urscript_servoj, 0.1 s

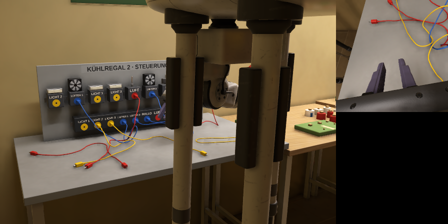R joints 71 75 -79 95 116 -95 -78, 691 -82 146, -17 63 -75, 96 27 0, 28. Torso joints 680. Base. Camera -566 554 508, 86 -45 -24, -46 -89 0
servoj([1.2393, 1.3030, -1.3866, 1.6582, 2.0295, -1.6567, -1.3675])
rq_move(190)
set_torso([0.680])
set_base([0.000, 0.000, 0.0000])

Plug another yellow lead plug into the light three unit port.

servoj([1.2156, 1.3418, -1.4267, 1.5991, 2.0636, -1.7909, -1.6099])
